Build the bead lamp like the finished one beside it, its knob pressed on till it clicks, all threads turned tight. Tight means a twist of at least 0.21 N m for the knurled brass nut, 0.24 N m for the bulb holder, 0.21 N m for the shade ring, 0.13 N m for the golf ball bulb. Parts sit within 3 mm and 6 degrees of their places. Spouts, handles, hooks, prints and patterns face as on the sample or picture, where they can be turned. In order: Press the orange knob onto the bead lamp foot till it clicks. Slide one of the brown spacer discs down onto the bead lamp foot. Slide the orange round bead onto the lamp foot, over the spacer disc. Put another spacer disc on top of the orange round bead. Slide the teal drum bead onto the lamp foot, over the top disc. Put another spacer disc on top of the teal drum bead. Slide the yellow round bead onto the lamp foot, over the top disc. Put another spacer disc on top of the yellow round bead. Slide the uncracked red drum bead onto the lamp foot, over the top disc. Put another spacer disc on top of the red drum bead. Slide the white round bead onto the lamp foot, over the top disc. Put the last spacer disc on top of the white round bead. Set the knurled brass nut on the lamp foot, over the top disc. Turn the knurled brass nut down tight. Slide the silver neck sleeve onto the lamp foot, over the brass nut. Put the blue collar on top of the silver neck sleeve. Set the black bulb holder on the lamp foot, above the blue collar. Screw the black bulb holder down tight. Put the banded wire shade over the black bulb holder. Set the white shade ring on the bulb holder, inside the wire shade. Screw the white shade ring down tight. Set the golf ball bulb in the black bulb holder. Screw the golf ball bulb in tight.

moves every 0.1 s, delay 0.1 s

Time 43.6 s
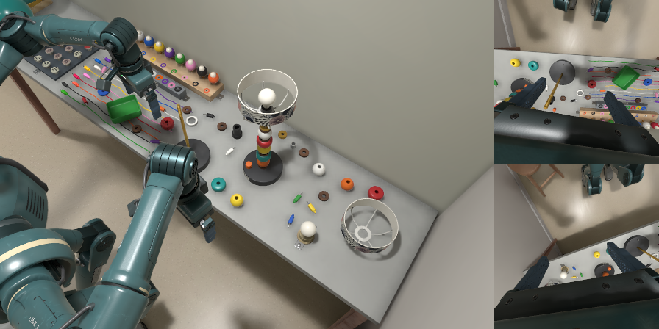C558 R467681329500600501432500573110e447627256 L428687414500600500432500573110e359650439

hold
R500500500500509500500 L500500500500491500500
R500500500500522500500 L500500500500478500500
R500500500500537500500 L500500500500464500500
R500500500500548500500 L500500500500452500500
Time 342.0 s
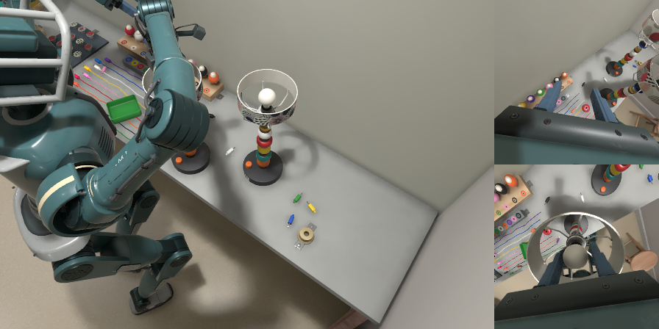C558 R449675416501600500568499426052e469616343 L427663479571571502502500400055e326661502

R500500500499443500500
R500500500499443500500e512516506
R500500500500443500500
R500500500500442501500
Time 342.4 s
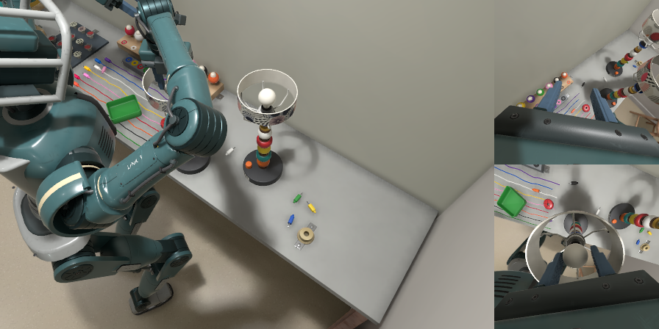C558 R449674416501600500600499500052e475624345 L427663479571571502502500400055e326661502

R500500500499443501500e510516507
R500501500499443500500
R499500501500442500500
R499500500500443501500e507515507
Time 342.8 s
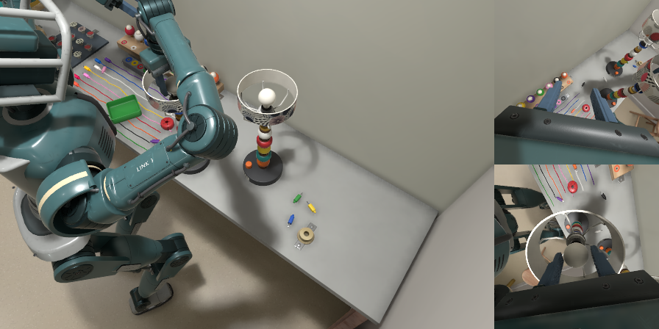C558 R449674417501600500567499574052e480631348 L427663479571571502502500400055e326661502

R500500500499443501500e504510505
R500500500500443500500e501503503
R499500501500443500500e499499501
R499499500500443500500e499499501
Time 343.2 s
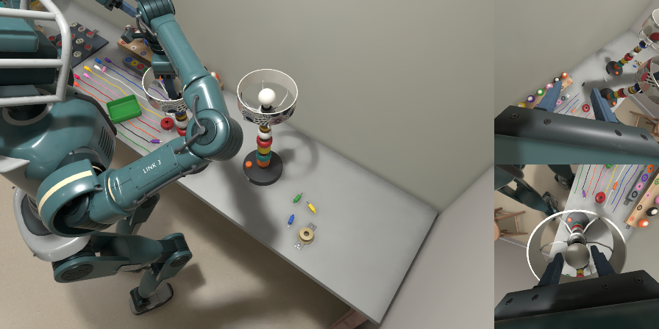C558 R449674417501600500491500600052e482635350 L427663479571571502502500400055e326661502

R499500500499443501500e499499501
R500500501499442501500e500500501
R500500501500444501500e499497500
R500499500500452500500
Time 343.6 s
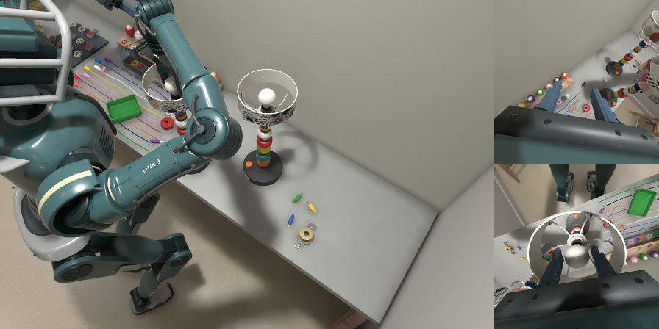C558 R449674417501600500420501560052e482635351 L427663479571571502502500400055e326661502

R500499500500463500500e501503502
R500500500500478500500
R500500500
hold
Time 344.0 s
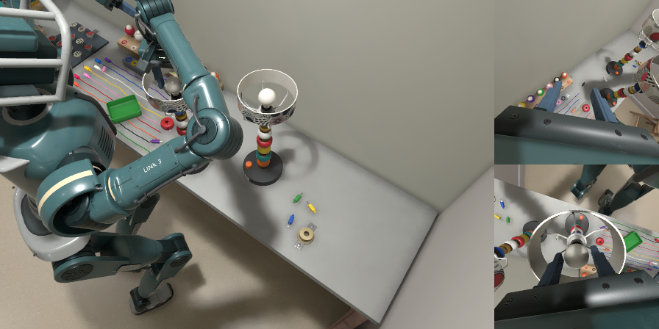C558 R449674417501600500401501511052e482636351 L427663479571571502502500400055e326661502

R500500500500501500480
hold
hold
hold
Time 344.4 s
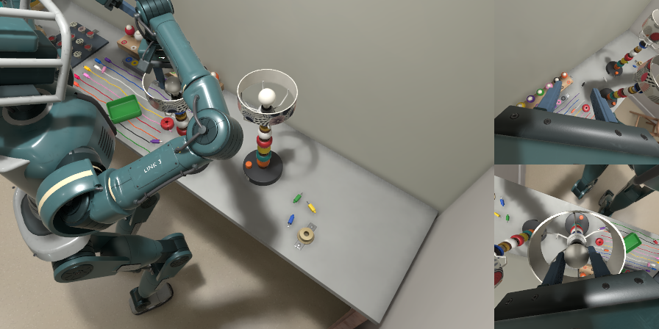C558 R449674417501600500400501510042e482636351 L427663479571571502502500400055e326661502

hold
hold
R500500500500506500509
R500500500500513500500
R500500500500519500500
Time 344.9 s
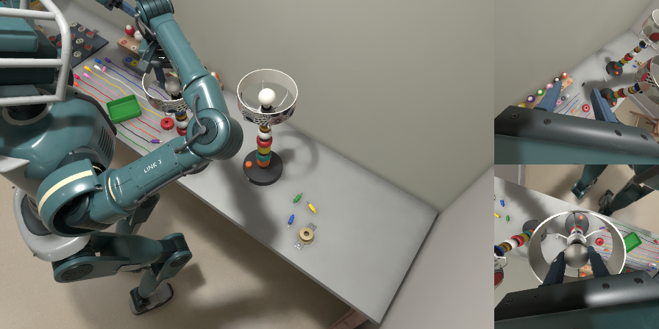C558 R449674417501600500401501513041e482636351 L427663479571571502502500400055e326661502

R500500500500523500509
R500500500500526500500
R500500500500526500500
R500500500500525500500e495490496
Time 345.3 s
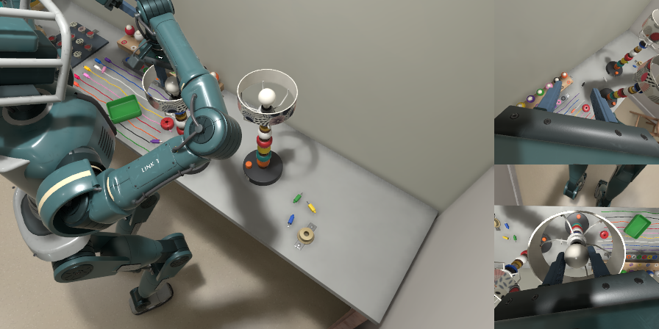C558 R449674417501600500410501543042e481634350 L427663479571571502502500400055e326661502

R500500500500525499500
R500500500500526499500
R500500500500526500500
R500500500500526500500
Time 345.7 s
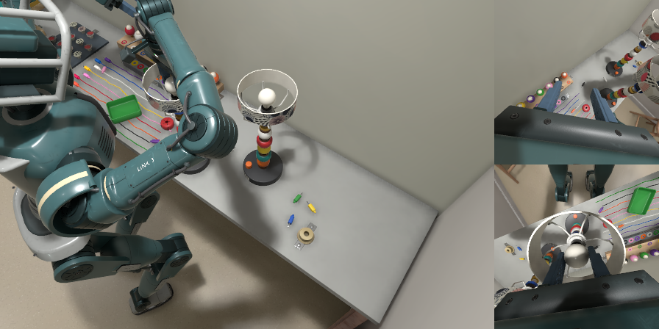C558 R449674417501600500432501573042e479630348 L427663479571571502502500400055e326661502

R500500500500525500500
R500500500500525500500
R500500500500526499500e494490496
R500500500500526499500
